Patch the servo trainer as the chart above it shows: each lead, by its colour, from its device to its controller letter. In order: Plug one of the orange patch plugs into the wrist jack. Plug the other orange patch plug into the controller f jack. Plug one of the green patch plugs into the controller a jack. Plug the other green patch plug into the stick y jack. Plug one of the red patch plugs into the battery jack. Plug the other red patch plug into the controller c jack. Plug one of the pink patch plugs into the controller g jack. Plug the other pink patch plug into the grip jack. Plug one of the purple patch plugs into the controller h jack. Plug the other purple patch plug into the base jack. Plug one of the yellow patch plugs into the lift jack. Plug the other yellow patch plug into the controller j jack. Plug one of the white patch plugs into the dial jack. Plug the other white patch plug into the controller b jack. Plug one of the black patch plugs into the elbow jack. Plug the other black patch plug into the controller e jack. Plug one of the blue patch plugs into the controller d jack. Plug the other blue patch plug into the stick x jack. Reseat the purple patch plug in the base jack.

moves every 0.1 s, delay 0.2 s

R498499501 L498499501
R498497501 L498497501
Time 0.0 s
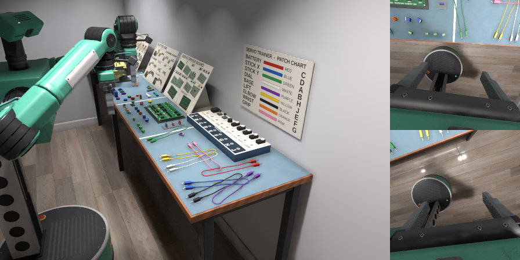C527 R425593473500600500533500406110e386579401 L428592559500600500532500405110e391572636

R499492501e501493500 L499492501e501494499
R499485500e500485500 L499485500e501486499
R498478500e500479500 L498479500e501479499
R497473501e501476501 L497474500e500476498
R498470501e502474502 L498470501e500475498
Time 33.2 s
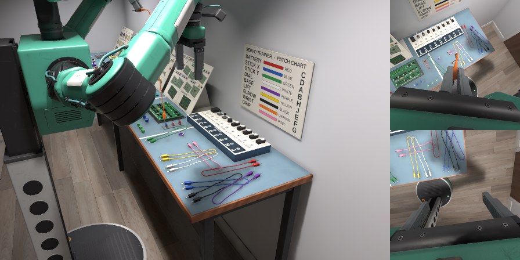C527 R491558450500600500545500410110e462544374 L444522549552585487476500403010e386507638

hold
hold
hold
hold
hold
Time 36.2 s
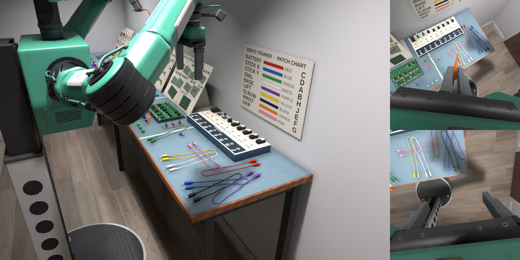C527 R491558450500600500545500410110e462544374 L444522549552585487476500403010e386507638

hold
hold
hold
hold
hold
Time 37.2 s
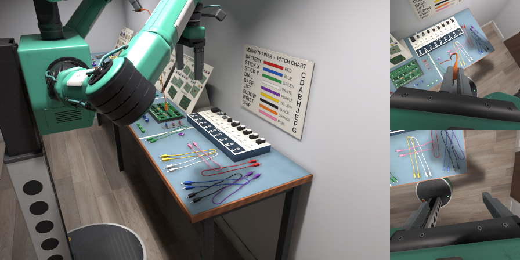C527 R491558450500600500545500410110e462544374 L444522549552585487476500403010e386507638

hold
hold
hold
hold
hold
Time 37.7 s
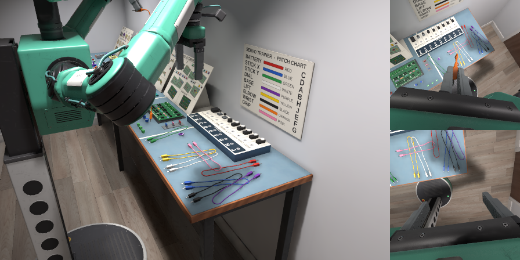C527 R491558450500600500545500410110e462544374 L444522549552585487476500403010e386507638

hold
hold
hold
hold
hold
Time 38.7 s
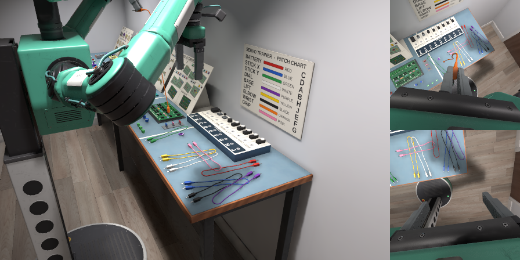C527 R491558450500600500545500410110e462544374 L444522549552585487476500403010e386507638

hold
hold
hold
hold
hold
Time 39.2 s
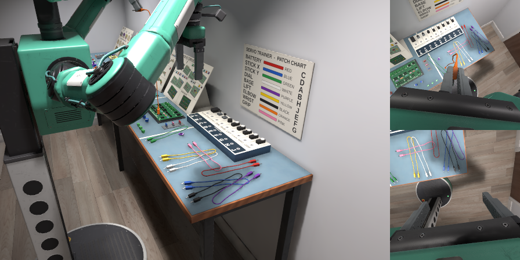C527 R491558450500600500545500410110e462544374 L444522549552585487476500403010e386507638

hold
hold
hold
hold
hold
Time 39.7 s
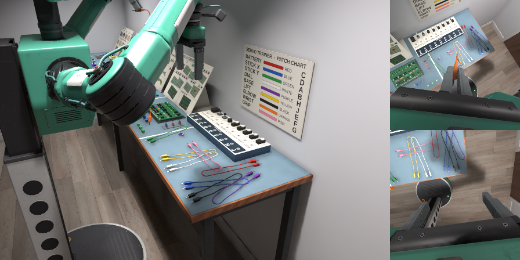C527 R491558450500600500545500410110e462544374 L444522549552585487476500403010e386507638

hold
hold
hold
hold
hold
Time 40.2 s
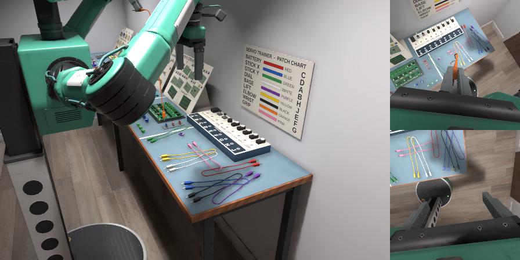C527 R491558450500600500545500410110e462544374 L444522549552585487476500403010e386507638

hold
hold
hold
hold
hold
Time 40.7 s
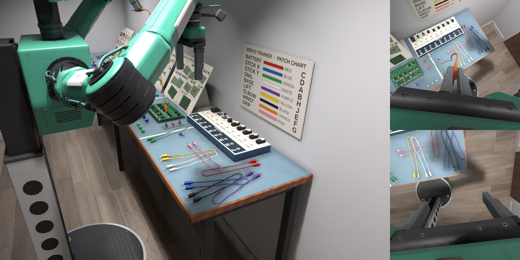C527 R491558450500600500545500410110e462544374 L444522549552585487476500403010e386507638

hold
hold
hold
hold
hold
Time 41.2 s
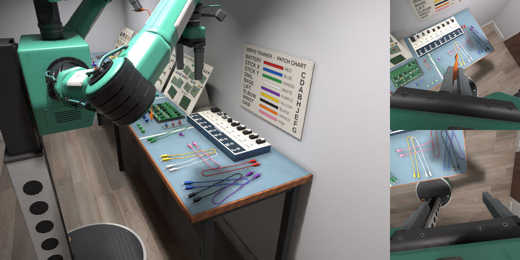C527 R491558450500600500545500410110e462544374 L444522549552585487476500403010e386507638

hold
hold
hold
hold
hold
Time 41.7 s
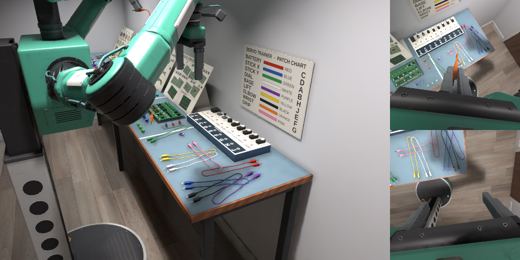C527 R491558450500600500545500410110e462544374 L444522549552585487476500403010e386507638

hold
hold
hold
hold
hold
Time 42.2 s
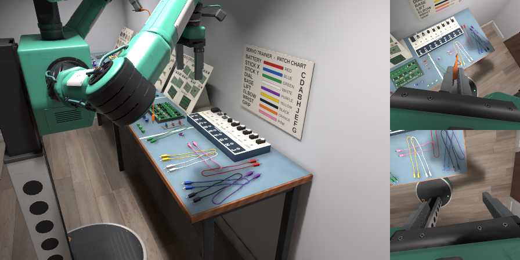C527 R491558450500600500545500410110e462544374 L444522549552585487476500403010e386507638

hold
hold
hold
hold
hold
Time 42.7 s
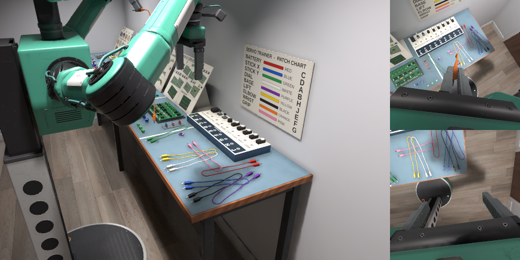C527 R491558450500600500545500410110e462544374 L444522549552585487476500403010e386507638

hold
hold
hold
hold
hold
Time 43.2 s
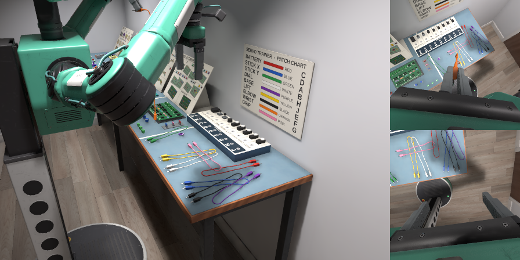C527 R491558450500600500545500410110e462544374 L444522549552585487476500403010e386507638

hold
hold
hold
hold
hold
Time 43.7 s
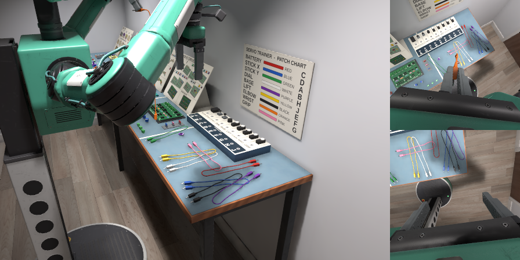C527 R491558450500600500545500410110e462544374 L444522549552585487476500403010e386507638

hold
hold
hold
hold
hold
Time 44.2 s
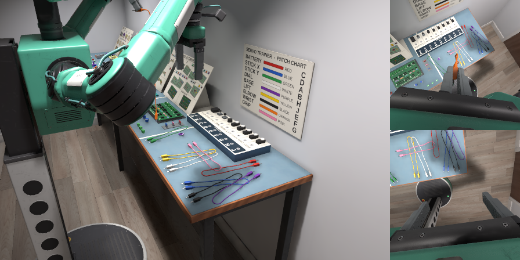C527 R491558450500600500545500410110e462544374 L444522549552585487476500403010e386507638

hold
hold
hold
hold
hold
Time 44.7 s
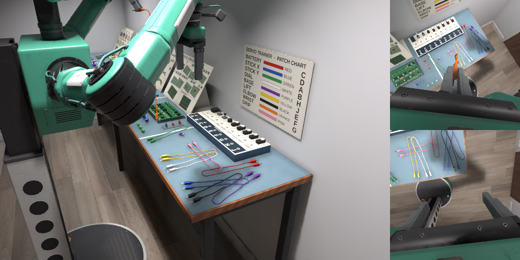C527 R491558450500600500545500410110e462544374 L444522549552585487476500403010e386507638

hold
hold
hold
hold
hold
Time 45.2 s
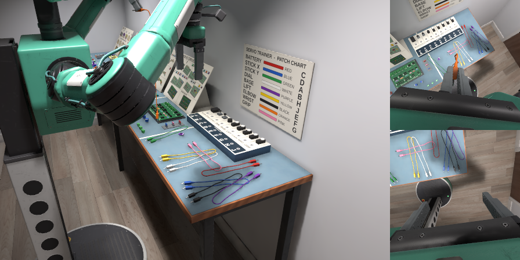C527 R491558450500600500545500410110e462544374 L444522549552585487476500403010e386507638

hold
hold
hold
hold
hold
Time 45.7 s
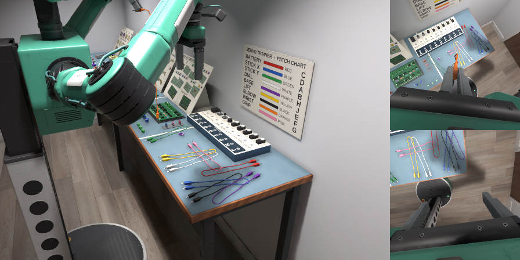C527 R491558450500600500545500410110e462544374 L444522549552585487476500403010e386507638

hold
hold
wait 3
R498499501500500500460 L498504500500499500500
R498499501500500500460 L498509498500498500500
R498499500500500500460 L498515496500498500500
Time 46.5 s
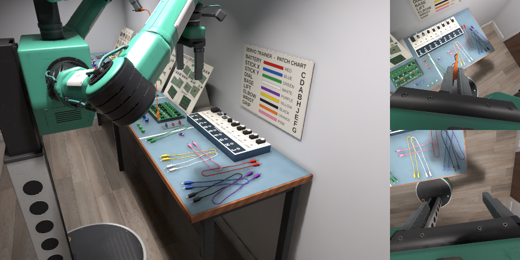C527 R491558450500600500545500410100e462544374 L444522549552585487476500403010e386507638

R498499500500500500460 L498519495500497500500
R499499500500500500460 L498525494500496500500
R499499501500500500479 L498530493500495500500e506500497
L499533492500494501500e508500496
L501532493500494501500e511501494
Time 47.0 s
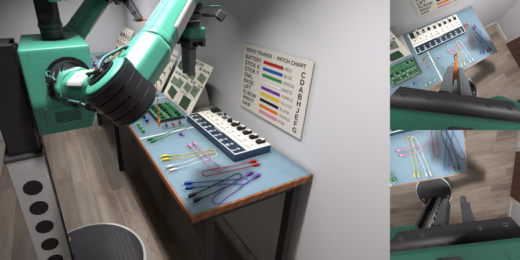C527 R492558450499600500545500410020e462544374 L444534546552585491483500401010e388507637

L505532495500495502500e514504495
L511531499500495502500e515505496
L520530502500492501500
L528528506500487501500
R498499500 L536527509500480501500
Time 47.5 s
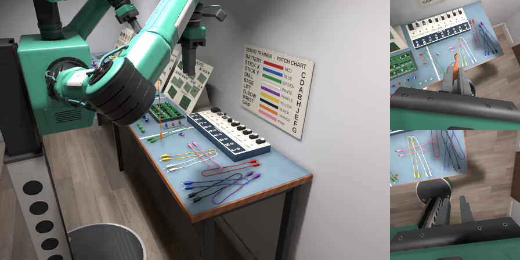C527 R492558450499600500545500410020e462544374 L449551544550586497494500400010e395509634

L543527511500473500500
L549528511500469500500e531498472
L552529512500467500500e534501468
L553531513499463501500e538506464
L553535514499460500500e541512462
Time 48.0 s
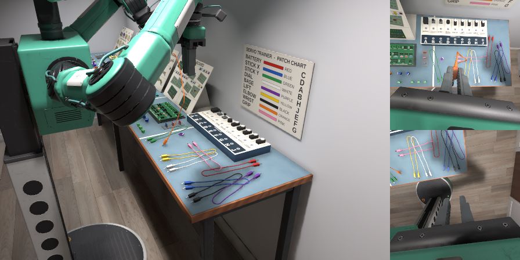C527 R492558450499600500545500410020e462544374 L473566549544588520540500409010e410509622

L551539514499458500500e542518460
L549541515499458500500
L547543516499464500500
L544545516498471500500
L539549518498473499500
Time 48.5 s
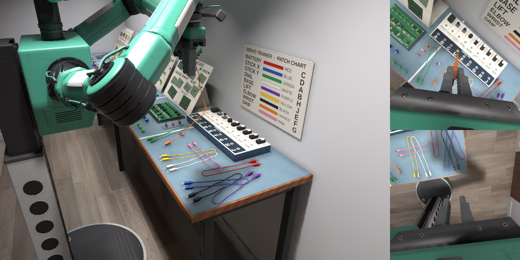C527 R492558450499600500545500410020e462544374 L500587557519589542590501457010e431520603

L533551520498473499500
L527553521498473499500
L522554520497472499500
L516556517497471499500
L510556511497472499500
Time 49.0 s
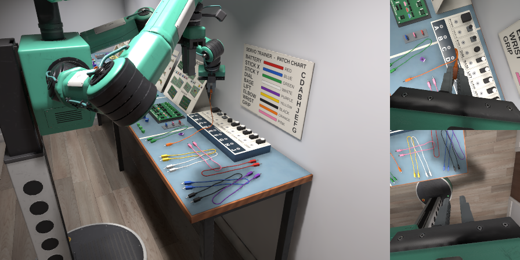C527 R492558450499600500545500410020e462544374 L517614566497591542600501505010e444542594

L505554504498478499500
L503550498499486499500
L501545493499493499500
L499539489
L499533491
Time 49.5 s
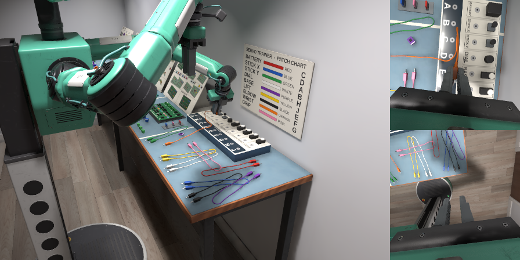C527 R492558450499600500545500410020e462544374 L521641568484592536592501538010e449564586

L498528492
L498520496
L498514497
L499509499
L498505500
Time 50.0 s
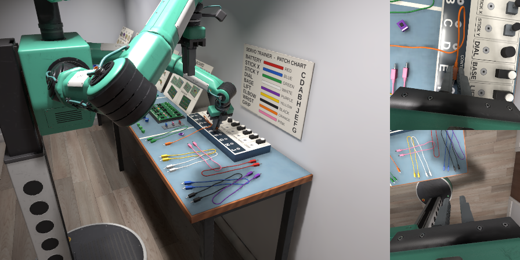C527 R492558450499600500545500410020e462544374 L521655564484592536592500538010e450573581

L498501501
L498501501
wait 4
R497498501
Re498496500
hold
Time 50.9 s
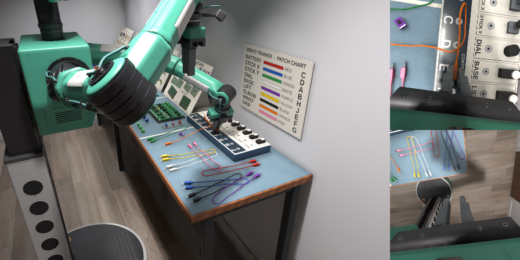C527 R491558450499600500545500410020e462544374 L521656564485592537592500538010e450574580

R498498501
hold
L498501501500500500514
L498501501500500499509
hold
hold
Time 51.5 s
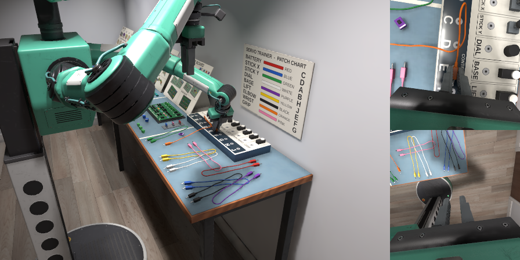C527 R491558450499600500545500411020e461543374 L521657564485592537592500538020e450574580

L498497500499500500500
L498494501496500499500
L498490502492499497500
L498489503486499494500e493485533
L497491503480499492500e488487545
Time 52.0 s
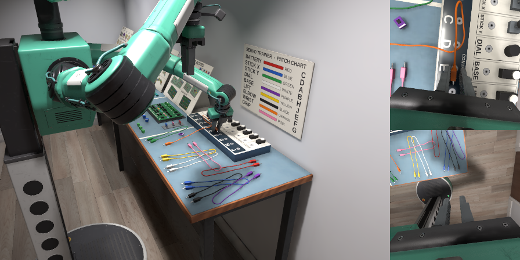C527 R491558450499600500545500411020e461543374 L521656564486593533592500538019e449572585

L497492504474498489500e482495557
L497493504471498488500e475507562
L496493504469498487500e470515562
L495493504468498486500
L496492505468498486500
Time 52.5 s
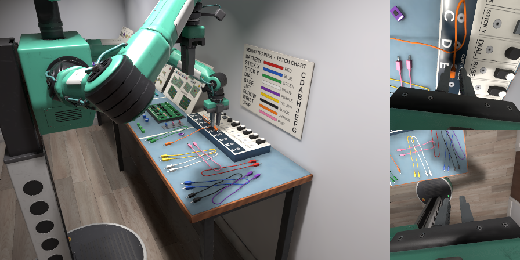C527 R491558451499600500545500410020e461543374 L520651566503600494591500541019e439570614

L495494506470498486500
L495496506474498487500
L496497506478499489500
L496496506483499492500
L495497506488499495500
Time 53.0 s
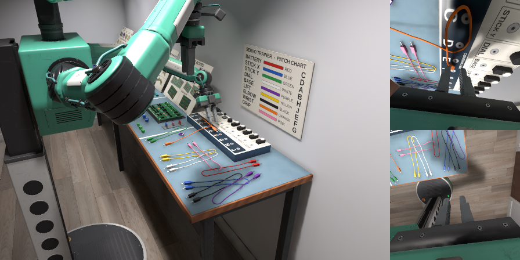C527 R491557451499600500545500411020e461543374 L519649569526581448590500544019e420586636

hold
L498499501498500499500
hold
hold
L497499496500496500500
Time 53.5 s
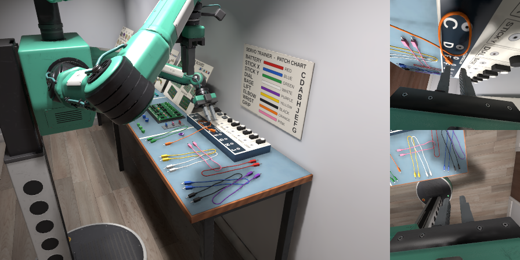C527 R491558450499600500545500411020e461544374 L518648570532571437589500545019e416591638

R498499501 L496498492500492500500
L495498489499487500500
L496500490500482500500
L497503490500479500500
L498504491500479499500e511469497
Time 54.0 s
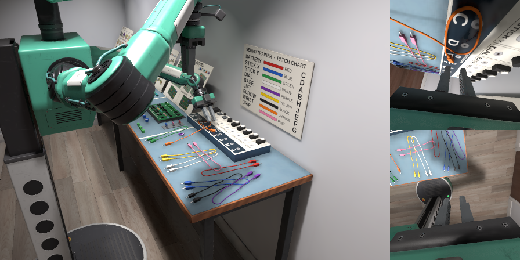C527 R491558450499600500545500411020e461544374 L517648567540571442582501557019e415587641

L499508491500481500500e513475493
L501512492500484500500e513490490
L501516494499490500500e509506491
L502514496
L501509499500499500500
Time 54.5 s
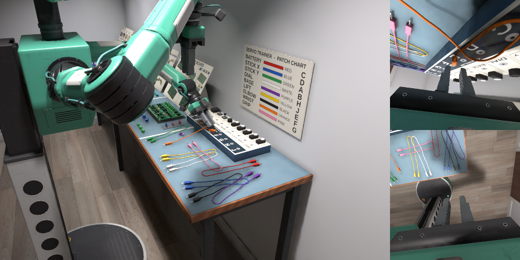C527 R491558450499600500545500410020e461543374 L517653562557571458560500580019e419579638

L500504500501499500481
hold
L498499499500500500500
hold
hold
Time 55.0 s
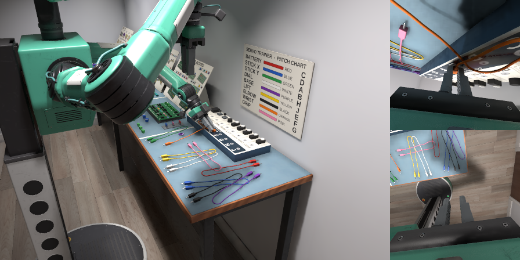C527 R491558450499600500545500411020e461543374 L518656562558571460558500582010e420581637

L499491500
L501480499
L505470497502505502500e507483496
L510465494506512506500e512484490
L513467492510520510500e522489479
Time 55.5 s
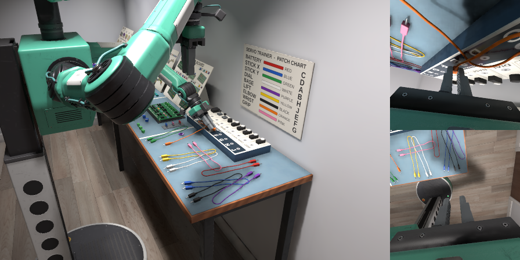C527 R491558451499600500545500410020e461543374 L519651561557571459558500581010e421577637

L512474490513527512500
L511480490515530512500
L510483491516531511500
L509486492518531509500
L510486492519531506500
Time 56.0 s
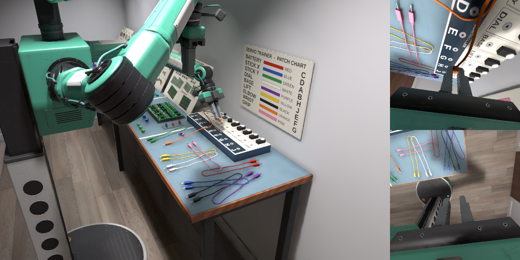C527 R491558450499600500545500410020e461543374 L526638557524588458587500550010e434571621

L510488492521531504500
L511488492521530502500
L512490492521530499500
L512490492521530497500
L512491492521531495500
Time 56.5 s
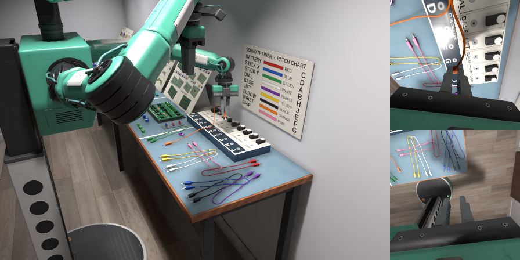C527 R491558450499600500545500411020e461543374 L532631552499599485600500497010e447565593

L513491492520531493500
L514493492518531490500
L514494491517530489500
L514495491516530487500
L514497490514531485500
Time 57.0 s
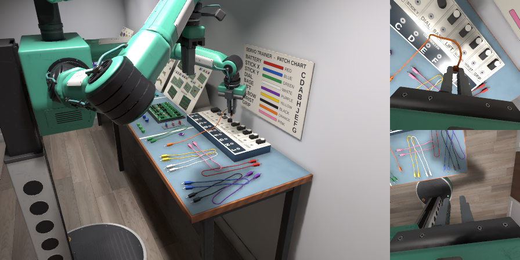C527 R491558450499600500545500411020e462543374 L539628547512598518583500444010e450559578

L514500491512531484500
L514504491510530483500
L515510492508530482500
L515516493506530481500
L512527494504524485500e499521515
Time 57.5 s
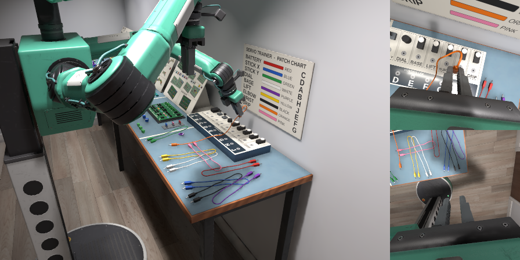C527 R491558450499600500545500411020e461543374 L548628542550584523542500409010e449554583

L509537496502516490500e501534508
L506538498500508494500e502536501
L503530500500503497500
L500517500
hold
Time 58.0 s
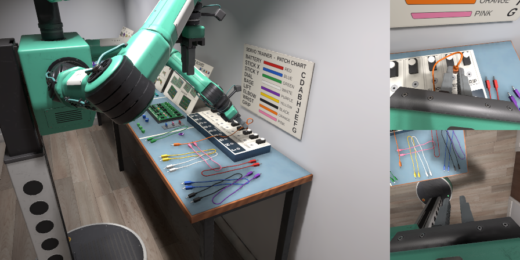C527 R491558451499600500545500410020e461543374 L554645540570571508512500401010e449567587

hold
hold
hold
hold
hold
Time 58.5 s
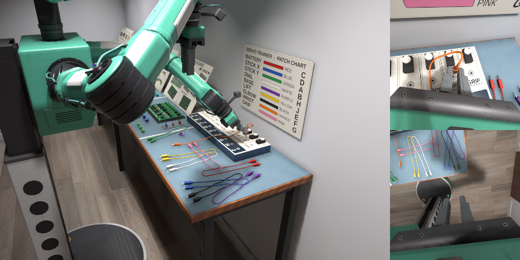C527 R491558450499600500545500411020e461543374 L554647540570571508512500401010e449568587

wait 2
L497502501
L496505501e499511502
L496506501e499515503
L497504501e499516503
L498503500e499510500
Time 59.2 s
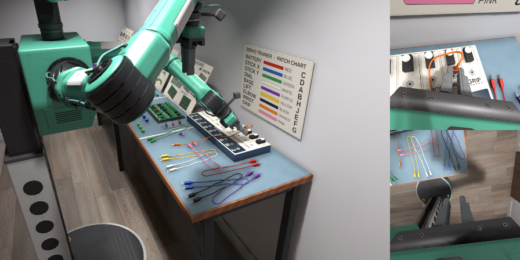C527 R491558450499600500545500411020e461543374 L553649540570571508512500401010e449571588

L498504500
L499505500
L499507500
L499506500
hold
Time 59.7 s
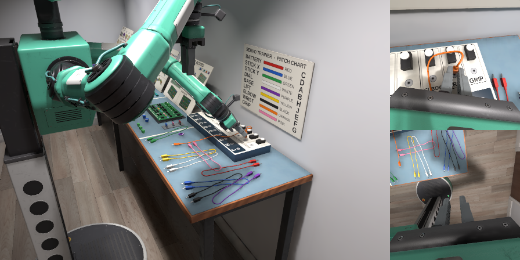C527 R491558450499600500545500411020e461543374 L553651540571570509512500401010e448574588

hold
hold
hold
hold
L499501500
